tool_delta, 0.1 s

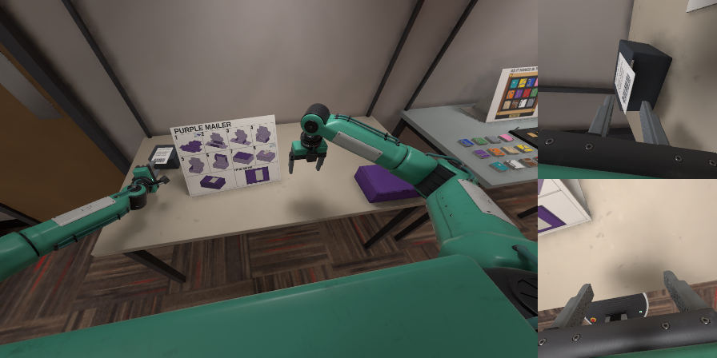R 137 496 469, 1 100 0, 99 -1 14, 96. L -512 582 558, -18 26 95, 3 97 -26, 35. Base. Camera 1450, 0 77 64, 100 0 0

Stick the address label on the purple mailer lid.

R500500500 L501501525500500500500 B500500500
